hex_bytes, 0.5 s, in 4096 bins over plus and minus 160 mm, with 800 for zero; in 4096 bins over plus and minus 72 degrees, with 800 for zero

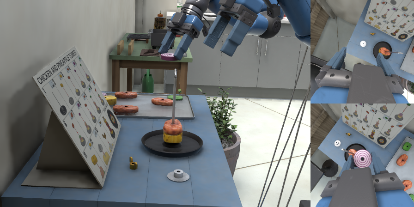R 53 207 1185, -43 81 -40, -69 -1 73, 54. L 149 136 902, -45 88 -11, -24 0 97, 94. Base. Camera 474, 1 30 96, 100 -3 0

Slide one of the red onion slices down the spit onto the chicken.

9C04DE9547B47FD876720800800800800800800000800800800
